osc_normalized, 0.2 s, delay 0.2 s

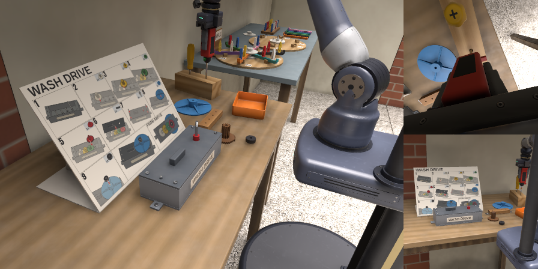R 590 -218 206, 2 -1 -100, -18 -98 1, 42. Base. Camera 154 855 493, 33 -79 -51, -91 -41 4

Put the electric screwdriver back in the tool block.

[0.000, 0.000, -0.100, 0.000, 0.000, 0.000, 0.42, 0.000, 0.000, 0.000]
